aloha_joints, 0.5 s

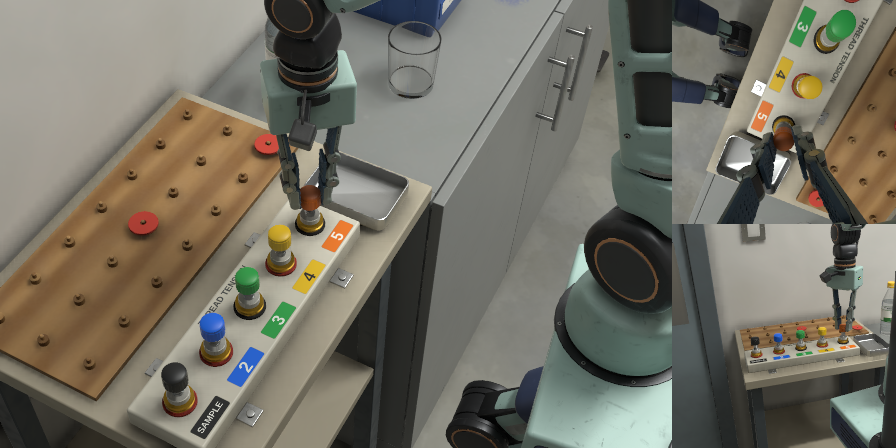R joints 27 11 21 119 -5 51 -126, 420 -55 96, 0 0 -100, 84 54 0, 24. Torso joints 309. Camera 115 690 961, 22 -62 -76, -94 -35 1
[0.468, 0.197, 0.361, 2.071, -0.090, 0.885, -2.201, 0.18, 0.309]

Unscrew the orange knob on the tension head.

[0.518, 0.199, 0.419, 2.071, -0.106, 0.887, -2.658, 0.25, 0.309]
